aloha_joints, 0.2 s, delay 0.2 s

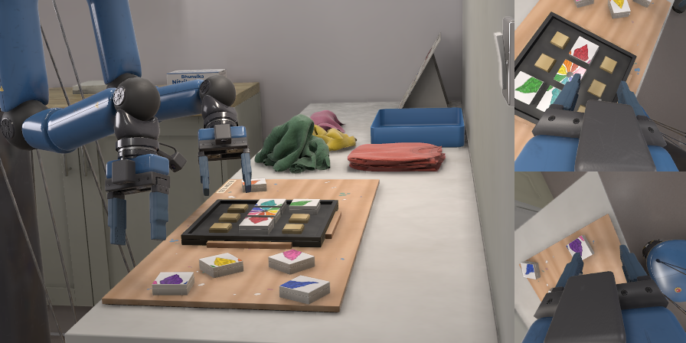R joints 28 -6 114 -19 -92 76, 374 -452 88, 8 -41 -91, -95 25 -19, 70. L joints -33 3 97 28 -66 -43, 441 -134 91, 21 -66 -72, -95 -30 -1, 70. Torso joints 751. Base. Camera 842 -1639 459, -21 95 -22, 98 21 -5
[-0.575, 0.049, 1.696, 0.496, -1.160, -0.756, 0.74, 0.484, -0.102, 1.982, -0.330, -1.605, 1.328, 0.74, 0.751, 0.000, 0.000, 0.000]

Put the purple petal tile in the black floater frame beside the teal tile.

[-0.597, -0.264, 2.013, 0.344, -1.056, -0.500, 0.74, 0.388, -0.012, 1.800, -0.531, -1.481, 1.215, 0.74, 0.751, 0.000, 0.000, 0.000]
